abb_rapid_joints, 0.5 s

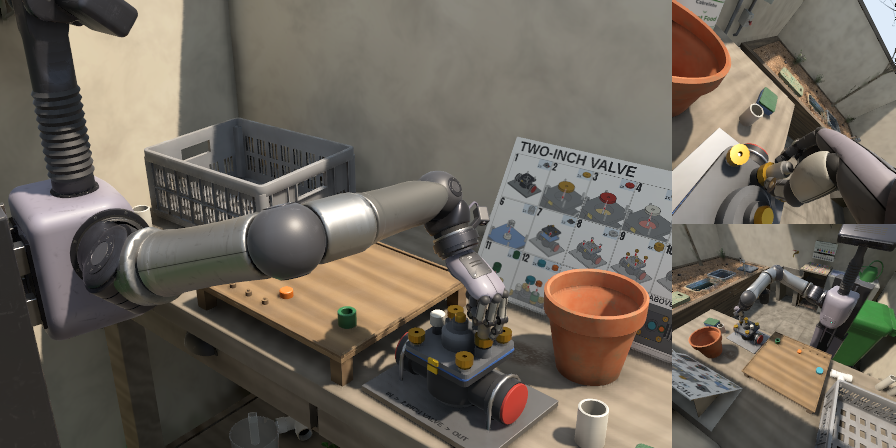R joints 136 59 38 92 77 94 -68, 490 -415 148, 0 0 -100, 0 -100 0, 10, tips 11 24 104, 14 54 106, 6 38 52, -8 36 47. Torso joints 774. Base. Camera -179 -1133 768, 47 78 -42, 85 -53 -4
MoveAbsJ [136.4,59.4,37.9,91.5,77.3,93.6,-68.2], vmax, fine, tool0;
g_MoveTo 9.8;
Set_thumb [11.3,23.6,104.0];
Set_index [14.3,54.2,105.5];
Set_middle [5.8,37.7,52.5];
Set_ring [-8.2,35.7,46.5];
Set_torso [773.6];
Set_base [0.0,0.0,0.0];

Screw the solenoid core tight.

MoveAbsJ [152.5,86.1,35.5,103.1,71.9,67.8,-139.5], vmax, fine, tool0;
g_MoveTo 8.6;
Set_thumb [11.3,24.9,104.0];
Set_index [14.3,54.3,105.5];
Set_ring [-8.2,35.3,46.9];
Set_base [-0.1,0.0,0.0];
